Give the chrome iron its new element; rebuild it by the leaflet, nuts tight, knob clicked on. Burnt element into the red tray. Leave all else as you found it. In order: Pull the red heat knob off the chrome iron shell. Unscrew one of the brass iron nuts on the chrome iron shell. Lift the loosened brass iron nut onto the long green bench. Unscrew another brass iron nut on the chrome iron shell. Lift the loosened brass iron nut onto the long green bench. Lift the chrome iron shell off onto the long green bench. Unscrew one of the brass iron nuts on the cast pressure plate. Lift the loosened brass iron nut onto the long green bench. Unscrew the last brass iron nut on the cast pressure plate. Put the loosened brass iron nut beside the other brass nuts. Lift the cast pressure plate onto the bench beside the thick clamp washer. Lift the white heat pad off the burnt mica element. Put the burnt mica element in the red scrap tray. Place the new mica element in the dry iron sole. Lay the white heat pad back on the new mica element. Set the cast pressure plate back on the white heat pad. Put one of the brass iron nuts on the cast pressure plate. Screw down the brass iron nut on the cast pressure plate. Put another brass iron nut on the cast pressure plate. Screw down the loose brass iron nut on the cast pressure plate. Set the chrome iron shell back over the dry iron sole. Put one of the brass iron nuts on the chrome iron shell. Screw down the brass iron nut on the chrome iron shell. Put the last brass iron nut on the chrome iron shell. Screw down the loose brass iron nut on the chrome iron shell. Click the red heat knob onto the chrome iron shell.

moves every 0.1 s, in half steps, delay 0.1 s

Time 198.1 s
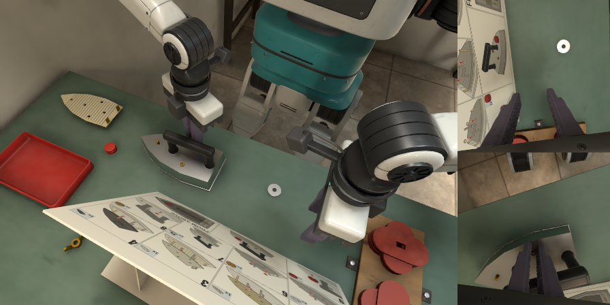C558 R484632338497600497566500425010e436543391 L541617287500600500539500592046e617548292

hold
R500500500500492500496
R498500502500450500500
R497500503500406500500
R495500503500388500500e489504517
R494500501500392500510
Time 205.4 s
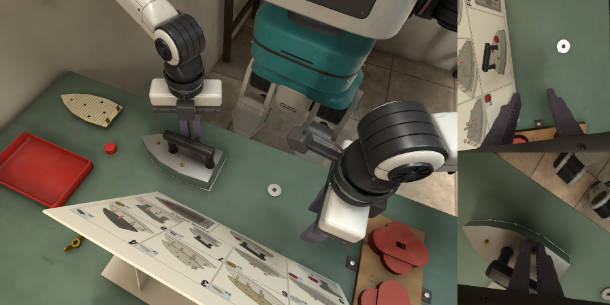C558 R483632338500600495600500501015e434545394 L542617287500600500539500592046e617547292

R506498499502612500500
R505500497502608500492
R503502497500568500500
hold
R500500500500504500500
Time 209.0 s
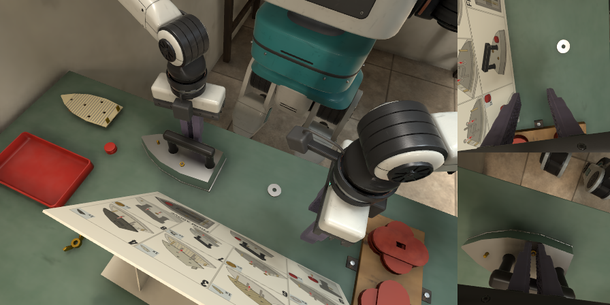C558 R484632338499600496599500484009e434544393 L542617287500600500539500592046e617547292

R498500498498486500500
R502500498498546502500
R506500499500592500500e511490485
R508500498500612500500
R506500499500610500492
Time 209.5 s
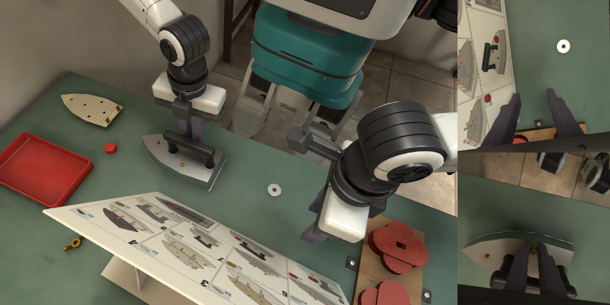C558 R484632338498600496591500458015e435544393 L542617287500600500539500592046e617548292

R502500498500568500500
R500500500500524500500
hold
hold
hold
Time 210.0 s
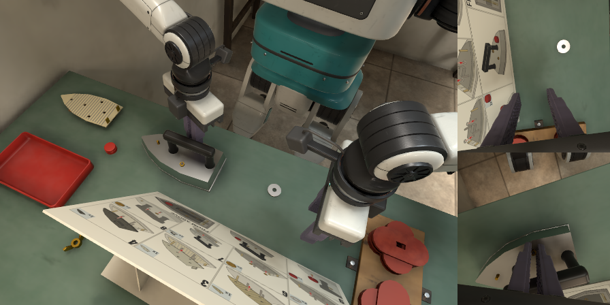C558 R485632338496600497566500425010e436543391 L541617287500600500539500592046e617548292

R500500500500490500497
R498500502500450500497
R497500503500406500497e491502514
R495500503502388500497
R494500501502392500506
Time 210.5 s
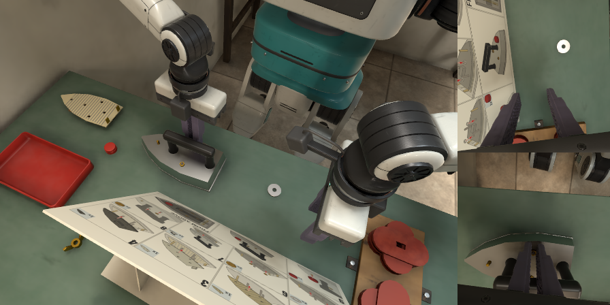C558 R484632338498600496593500464009e435544392 L541617287500600500539500592046e617547292

R496500501500432500500
R498500500500486500500
R502500500500546502500e505492493
R504500499500592502500
R505500497500612500500e513488483
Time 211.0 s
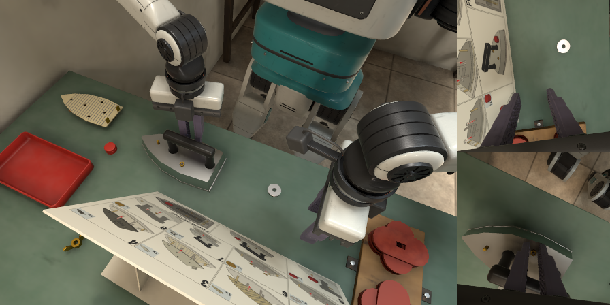C558 R484632338499600496598500479015e434545393 L541617287500600500539500592046e617547292

R505500497500610500492
R503500497500568500500
R502498500500524500500
hold
R500500500
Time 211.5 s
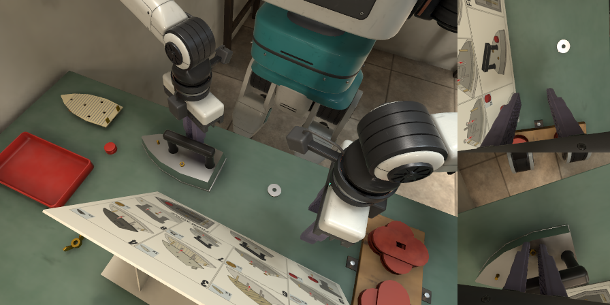C558 R485632338496600498566501425010e436543390 L541617287500600500539500592046e617548292

hold
R500500500498492500500
R496500501500450500497
R494500501500406500497
R494500501500388500497e489504517
